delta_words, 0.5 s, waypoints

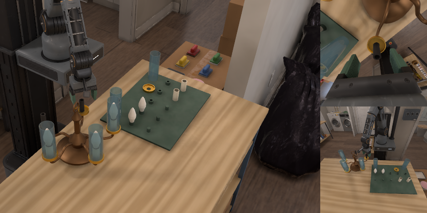R -219 1102 1335, 0 100 -1, -89 0 -45, 77. Base. Camera 1259, 6 64 76, 100 -9 0

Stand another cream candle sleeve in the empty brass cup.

R right 92 up 45 away 48 ccw 17 B500500500
